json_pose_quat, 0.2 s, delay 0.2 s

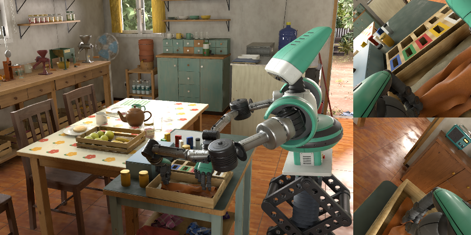R 364 237 845, 1 -1 -100, -5 100 -1, 0, tips 14 44 124, 25 52 126, 5 57 124, -10 43 56, -22 42 51. L 553 255 846, -1 -1 -100, -3 100 -1, 0, tips 14 -40 122, 24 -44 123, 5 -52 124, -10 -43 56, -22 -42 51. Base. Camera -79 1595 1594, 38 -88 -29, -92 -39 -2
{"right": {"position": [0.364, 0.237, 0.845], "rotation": [0.005, -0.024, 1.000, -0.003], "gripper": 0.000, "thumb": [0.014, 0.044, 0.124], "index": [0.025, 0.052, 0.126], "middle": [0.005, 0.057, 0.124], "ring": [-0.010, 0.043, 0.056], "little": [-0.022, 0.042, 0.051]}, "left": {"position": [0.553, 0.255, 0.846], "rotation": [0.004, 0.016, -1.000, 0.004], "gripper": 0.000, "thumb": [0.014, -0.040, 0.122], "index": [0.024, -0.044, 0.123], "middle": [0.005, -0.052, 0.124], "ring": [-0.010, -0.043, 0.056], "little": [-0.022, -0.042, 0.051]}, "base": [0.000, 0.000, 0.000]}

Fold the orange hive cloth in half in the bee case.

{"right": {"position": [0.364, 0.234, 0.839], "thumb": [0.018, 0.067, 0.113], "index": [0.020, 0.038, 0.120], "middle": [0.005, 0.048, 0.120], "little": [-0.021, 0.041, 0.051]}, "left": {"position": [0.553, 0.249, 0.839], "rotation": [0.004, 0.013, -1.000, 0.004], "thumb": [0.017, -0.056, 0.116], "index": [0.020, -0.037, 0.120], "middle": [0.005, -0.043, 0.120]}}
